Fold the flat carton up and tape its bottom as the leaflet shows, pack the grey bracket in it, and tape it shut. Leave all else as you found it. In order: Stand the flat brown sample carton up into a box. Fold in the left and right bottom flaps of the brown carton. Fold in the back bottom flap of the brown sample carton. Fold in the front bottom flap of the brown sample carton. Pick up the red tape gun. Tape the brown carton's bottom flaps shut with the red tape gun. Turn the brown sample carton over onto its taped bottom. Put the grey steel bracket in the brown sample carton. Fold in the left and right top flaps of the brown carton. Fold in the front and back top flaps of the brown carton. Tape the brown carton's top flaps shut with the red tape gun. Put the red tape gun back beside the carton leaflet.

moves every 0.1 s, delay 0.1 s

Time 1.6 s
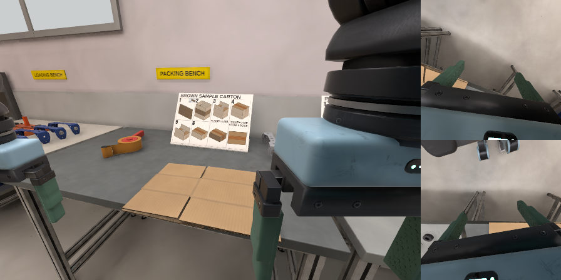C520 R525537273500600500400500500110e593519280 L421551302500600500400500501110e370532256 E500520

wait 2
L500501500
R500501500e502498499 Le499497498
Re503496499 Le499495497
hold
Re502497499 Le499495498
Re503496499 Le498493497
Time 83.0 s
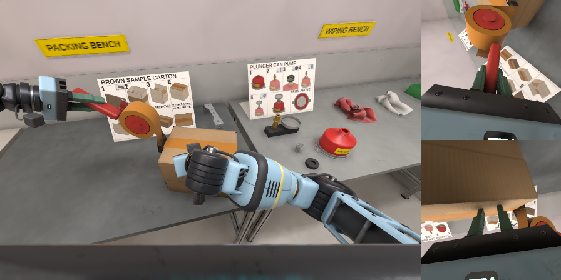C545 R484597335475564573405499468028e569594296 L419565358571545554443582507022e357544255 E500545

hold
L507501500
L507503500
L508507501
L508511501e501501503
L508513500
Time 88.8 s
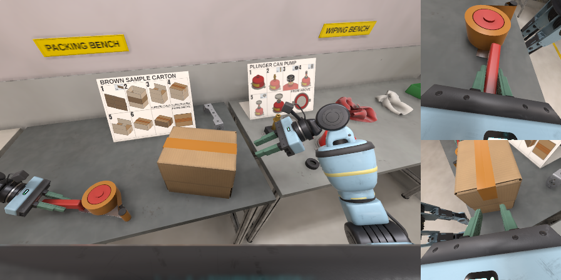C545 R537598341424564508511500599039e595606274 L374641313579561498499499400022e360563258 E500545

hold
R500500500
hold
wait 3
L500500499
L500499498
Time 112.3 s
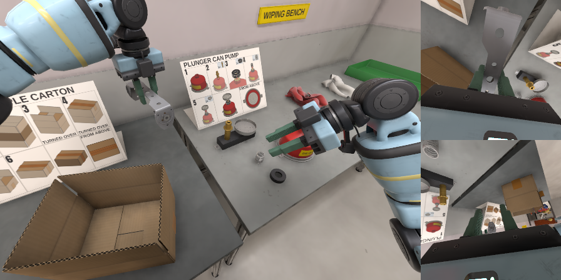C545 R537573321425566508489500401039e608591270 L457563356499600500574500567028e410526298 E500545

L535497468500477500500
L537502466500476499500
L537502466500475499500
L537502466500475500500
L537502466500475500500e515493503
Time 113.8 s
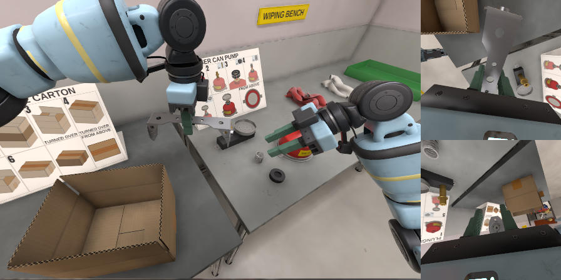C545 R536575323425565509489500401039e608593271 L487566329500600499511501599028e417525300 E500545

R500503499499500500500e499489485 L500503500e501490493
Re498485484 L500501500e502487491
Re498484483 Le503487490
Re497484484 L500500500e504487489
R500502499e497486486 Le504489489
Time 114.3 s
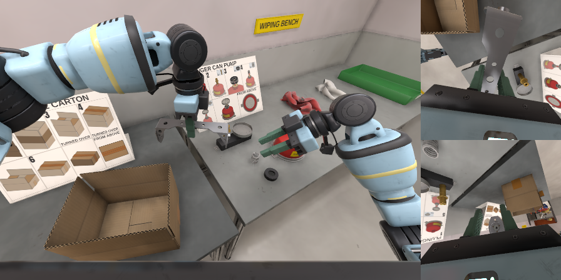C545 R537587333425565508489500401039e608597273 L488578339500600499511501599028e418529306 E500545

R500500500e497487489 L500499500e504490489
R500499500500500500500e497490492 L500499499e504492491
R500498499e498493495 L500497500501500500500e502494493
R500500499 L500499500e500498497
L500499500e500499500
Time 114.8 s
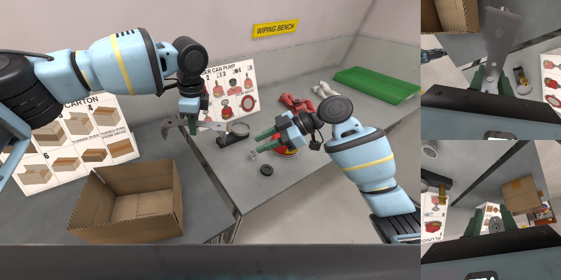C545 R537594342425565508489500401039e606597277 L488584348500600500511500599028e421531310 E500545

hold
hold
hold
R500499500
B493504508
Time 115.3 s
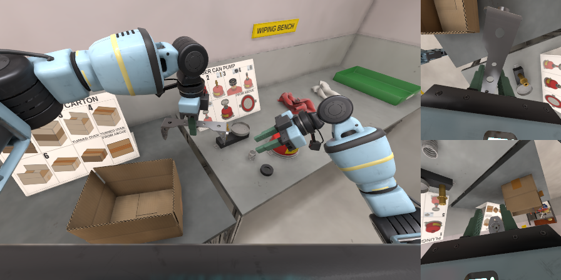C545 R537593342425566508489500401039e606597276 L488584348500600500511500599028e421531310 E500545

B481510522
B467516538
B457521549
B451524555
B452523554
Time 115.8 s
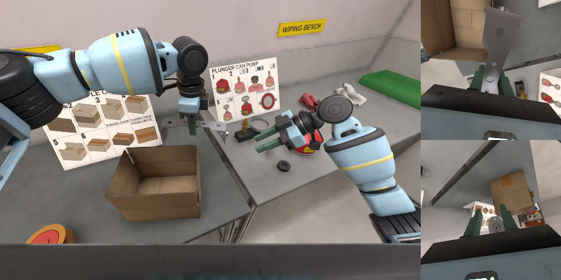C545 R536593342425565508489500401039e609597277 L488584348500600500511500599028e424531314 E500545

B458520547
B469515536
B482509521
hold
hold
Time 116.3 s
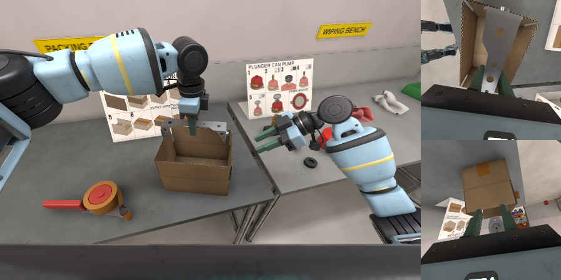C545 R537593342425566509489500401039e607597278 L488584348500600500511499599028e422531311 E500545

hold
hold
hold
hold
hold
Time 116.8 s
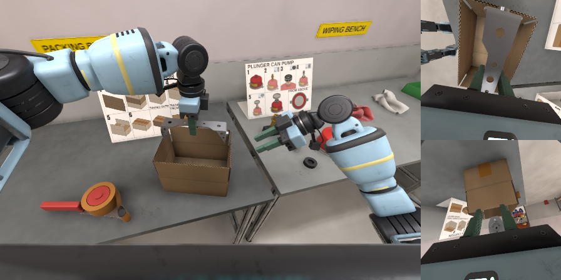C545 R537593342425566508489500401039e606597277 L488584348500600500511500599028e421531310 E500545

hold
L500519501
L499539502
L499549502
L500546501e501522502
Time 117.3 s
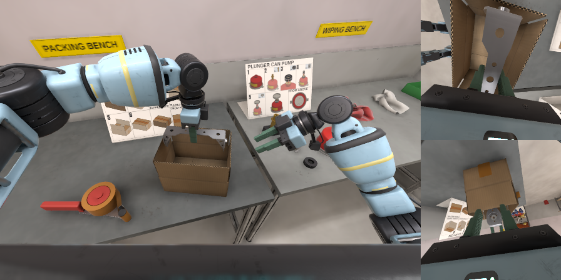C545 R537593342425566508489500401039e606597276 L487596349500600500511500599028e421536310 E500545

L500546499e502521501
L500546499e503522501
L500544500e504523500
L500540500e505522500
L500534500e505518499
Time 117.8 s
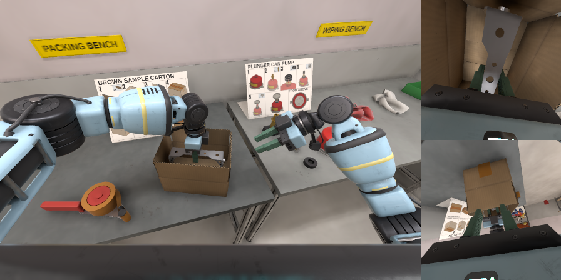C545 R537593342425566508489500401039e606597276 L487621349500600500511500599028e422549311 E500545

L500531499e505517499
L500523499e504513499
L500516500e503509500
L500507500
hold
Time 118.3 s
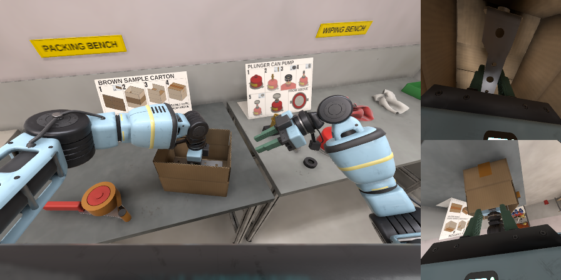C545 R536593342425566508489500401039e606597276 L488635349500600500511500599028e425557310 E500545

hold
hold
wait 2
R494511502500500499534 L500500500500500500527
R488523504 L500496500500500500540
R485528505500499499500 L500478501500500500540
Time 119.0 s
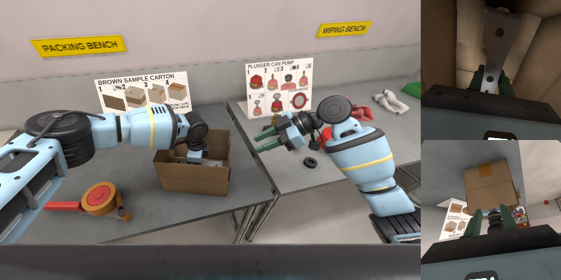C545 R536595342425566508489500401039e605597277 L488635349500600500511500599036e424557310 E500545

R487525505 L500457503500500500540
R492515503 L500451507500500500540
L501456511499500500531e503476502
L502465518
L503475522
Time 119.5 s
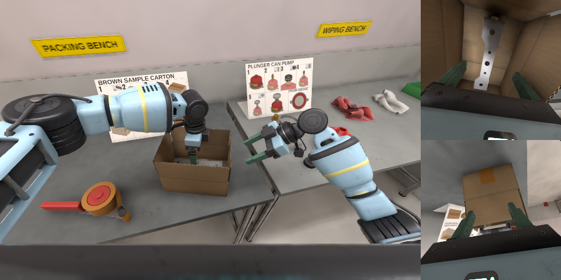C545 R530605344426567508490500401073e602601276 L488615352500600500511500599108e423547311 E500545

L502487515
L500496503
L498499484
L496499467
L495499460e476493495
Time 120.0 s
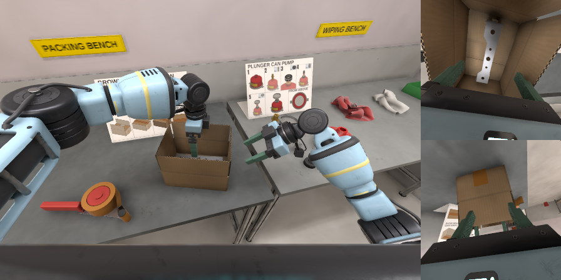C545 R530605344426567508490500401073e601601276 L488608354500600499511501599110e425544311 E500545

L496499462
L498499476
L499497493
L501482510
L502467519500499500500
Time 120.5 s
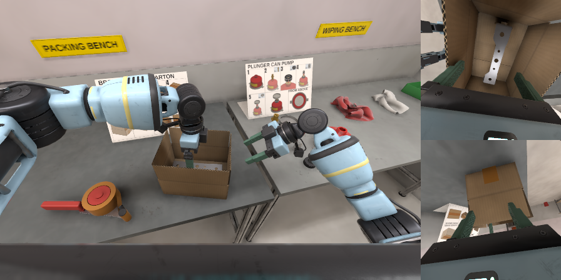C545 R530606344426567508490500401073e602601276 L487607340500600500511500599110e416542310 E500545

L499465518500494499500
L495472514499488498500
L490479511499482496500
L487485507499477495500e484493496
L484492504497472494500e479496494
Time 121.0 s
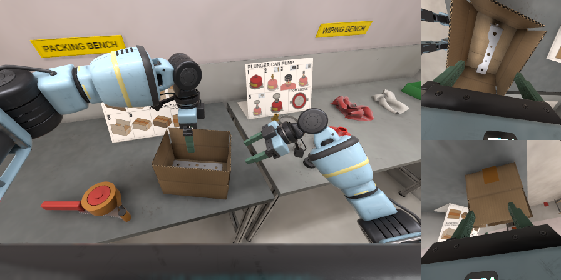C545 R530605344426567508490500401073e601601276 L485592348504600499494501600110e416536309 E500545

L483496503496469493500e476501492
L481498502496468492500e474503491
L481500501495467493500
L481500501493467493500
L482498502492468493500
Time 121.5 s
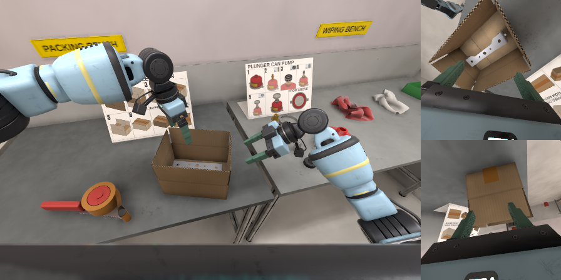C545 R530605344426567508490500401073e602601276 L475589350518598498440513579110e403536305 E500545

L481499502491468493500
L481499502490468493500e479502488
L480498502490468493500
L482498502490471494500
L489500501493482496500
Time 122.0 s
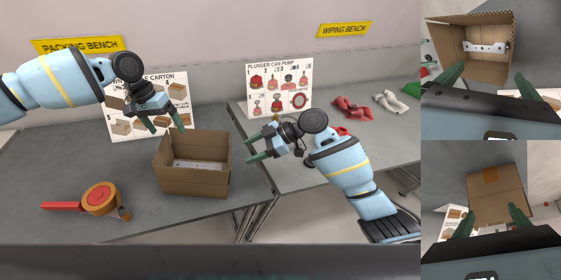C545 R530605344426567508490500401073e602601276 L464588351534594496410533526110e391538299 E500545

hold
hold
hold
hold
hold
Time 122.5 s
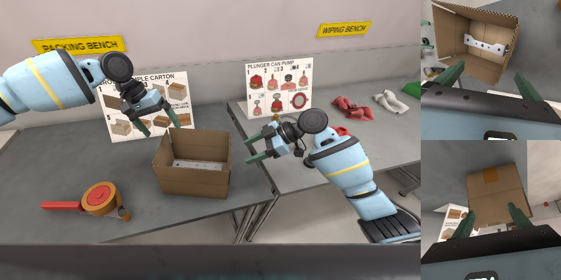C545 R530605344426567508490500401073e601601276 L461588352538593496408538510110e388539297 E500545

R493506496 L500513497
R487512493 L500527494
R489510494 L499533493
R495501498 L501527494e497509499
R492496501 L511513495e504502503
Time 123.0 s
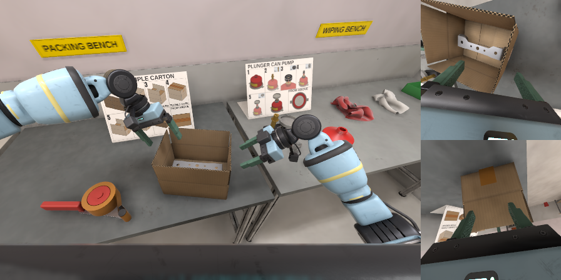C545 R526609342426567508490500401073e600603274 L461599349538593496408538510110e387544296 E500545

R485494502 L521500497e510498507
R479493502 L525494498
R478497502 L523498497
R486498502 L514498499
hold
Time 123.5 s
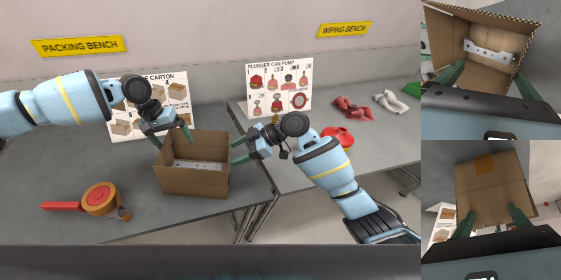C545 R517606343426567508490500401073e595603278 L472600347537593496408538510110e392544299 E500545

R499500499
L501500499500500500500
hold
hold
R489502501 L510502499
